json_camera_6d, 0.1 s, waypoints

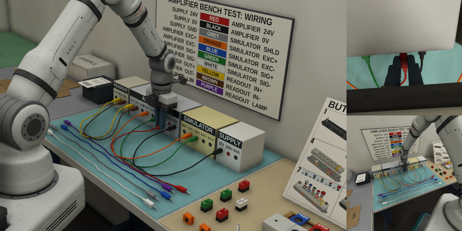R -44 31 1548, -4 92 40, 67 32 -67, 11. Base. Camera 700, 4 -92 -40
{"arm": {"position": [-0.044, 0.031, 1.548], "rotation": [0.745, -0.237, 0.624, 0.666, 0.322, -0.673], "gripper": 0.011}, "base": [0.000, 0.000, 0.000]}

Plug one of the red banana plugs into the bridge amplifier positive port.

{"arm": {"position": [-0.034, 0.027, 1.557], "rotation": [0.742, -0.240, 0.626, 0.670, 0.320, -0.670], "gripper": 0.000}, "base": [0.000, 0.000, -0.001]}
